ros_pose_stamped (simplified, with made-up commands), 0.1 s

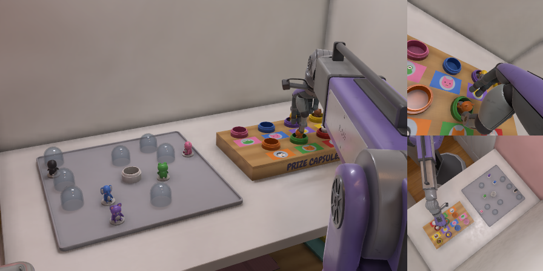R 393 -672 94, 0 0 -100, 54 -84 0, 38, tips 15 19 122, 24 72 124, 7 72 123, -8 31 73, -18 31 65. Base. Camera 60 447 605, 44 -78 -43, -87 -49 0
pose: {position: {x: 0.3931, y: -0.6722, z: 0.0938}, orientation: {x: -0.959, y: -0.284, z: 0.000, w: 0.001}}
gripper: {position: 0.0385}
thumb: {thumb_x: 0.0150, thumb_y: 0.0188, thumb_z: 0.1223}
index: {index_x: 0.0238, index_y: 0.0723, index_z: 0.1236}
middle: {middle_x: 0.0067, middle_y: 0.0722, middle_z: 0.1232}
ring: {ring_x: -0.0082, ring_y: 0.0308, ring_z: 0.0733}
little: {little_x: -0.0178, little_y: 0.0314, little_z: 0.0649}
base: {forward: 0.0000, left: 0.0000, turn_left: 0.000}

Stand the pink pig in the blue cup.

pose: {position: {x: 0.4241, y: -0.6511, z: 0.1160}, orientation: {x: -0.959, y: -0.284, z: 0.000, w: 0.001}}
gripper: {position: 0.0569}
thumb: {thumb_x: 0.0150, thumb_y: 0.0078, thumb_z: 0.1223}
index: {index_x: 0.0238, index_y: 0.0833, index_z: 0.1235}
middle: {middle_x: 0.0068, middle_y: 0.0832, middle_z: 0.1233}
ring: {ring_x: -0.0082, ring_y: 0.0318, ring_z: 0.0763}
little: {little_x: -0.0182, little_y: 0.0319, little_z: 0.0680}
base: {forward: 0.0001, left: 0.0000, turn_left: 0.000}
